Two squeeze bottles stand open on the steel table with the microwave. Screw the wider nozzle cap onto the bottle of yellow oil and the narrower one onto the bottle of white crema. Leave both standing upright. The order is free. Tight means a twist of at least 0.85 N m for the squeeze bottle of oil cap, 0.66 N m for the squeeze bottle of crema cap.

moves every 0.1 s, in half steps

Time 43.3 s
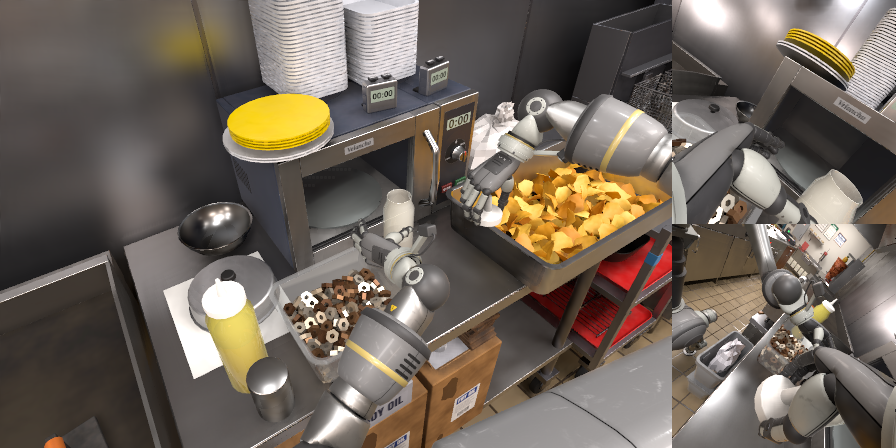C541 R562639410500600500416500446049t513509605i519570605m504570605r489564602l476565592e628604363 L513646410527528592596500472081t513508604i518413605m504413606r490413602l477415587e480663304

R504478500500416500500 L526540537498514500500e493476512
R504476498500416498500 L513522519498510500500e494484508
R504480498500420498500 L504510506e496496502
R502484500500434498500e438482511
R502488500500448498500e450458499
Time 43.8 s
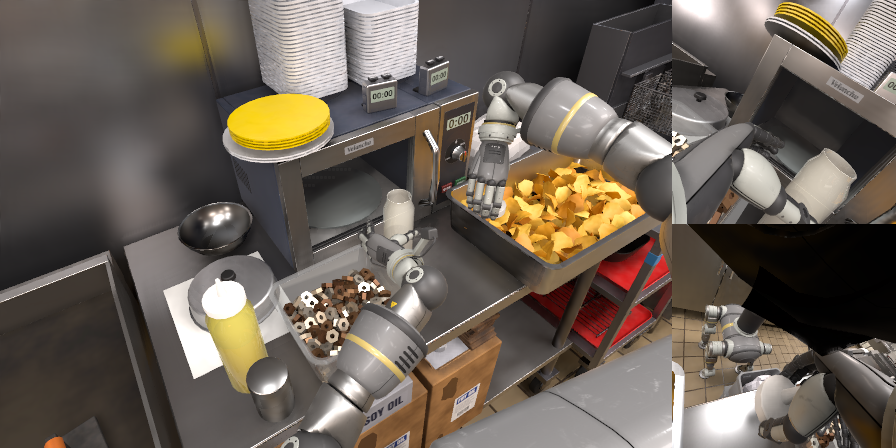C541 R563634410499600500471500404049t513509605i519570605m504570605r489564602l476565592e609600369 L516650414532529590594500467081t513508604i518413605m504413606r490413602l477415587e480660306

R502490500500460498500e453440490 L500500500
R502490498500470500500e461444488
R502494500500480500500e472464491
R502498502500490500500
hold
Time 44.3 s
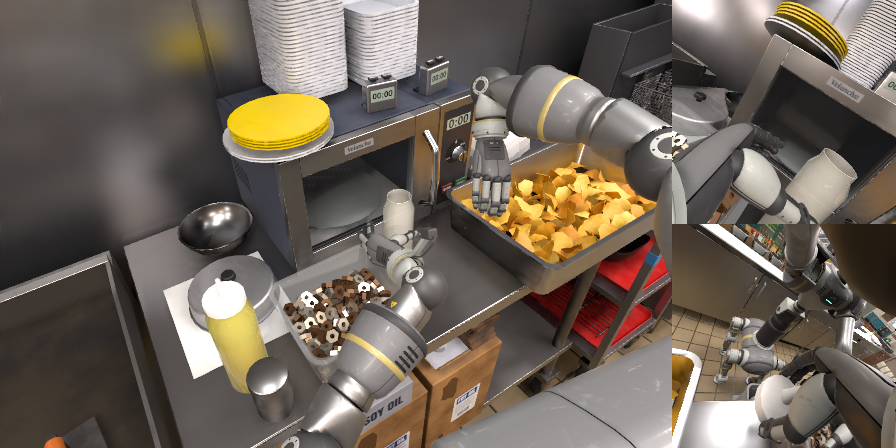C541 R563632409500600500491500400049t513509605i519570605m504570605r489564602l476565592e600589367 L516650414532529590594500467081t513508604i518413605m504413606r490413602l477415587e480660306

hold
R500500500
hold
hold
R500502500
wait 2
